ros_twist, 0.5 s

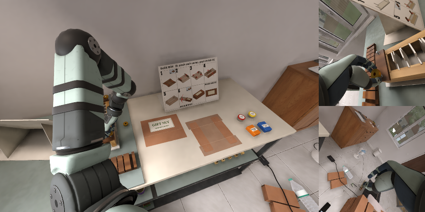R 688 -418 214, 9 -5 -100, 89 -44 10, 6, tips 13 26 105, 13 52 106, 5 37 62, -8 34 55. L 226 485 131, -1 0 -100, 100 2 -1, 22, tips 13 -21 104, 20 -56 105, 5 -56 105, -8 -36 47. Base. Head 42 45. Camera 115 56 683, 52 48 -71, 68 -74 0

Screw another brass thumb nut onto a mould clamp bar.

right_twist: {linear: {x: 0.000, y: 0.000, z: 0.000}, angular: {x: 0.00, y: 0.00, z: 0.00}}
right_gripper: {position: 0.006}
right_thumb: {thumb_x: 0.000, thumb_y: 0.000, thumb_z: 0.000}
right_index: {index_x: 0.000, index_y: 0.000, index_z: 0.000}
right_middle: {middle_x: 0.000, middle_y: 0.000, middle_z: 0.000}
right_ring: {ring_x: 0.000, ring_y: 0.000, ring_z: 0.000}
left_twist: {linear: {x: 0.000, y: 0.001, z: -0.017}, angular: {x: 0.00, y: 0.00, z: 0.00}}
left_gripper: {position: 0.007}
left_thumb: {thumb_x: 0.000, thumb_y: 0.000, thumb_z: 0.000}
left_index: {index_x: 0.000, index_y: 0.000, index_z: 0.000}
left_middle: {middle_x: 0.000, middle_y: 0.000, middle_z: 0.000}
left_ring: {ring_x: 0.000, ring_y: 0.000, ring_z: 0.000}
cmd_vel: {linear: {x: 0.000, y: 0.000}, angular: {z: 0.000}}
head: {pan: 0.00, tilt: 0.00}
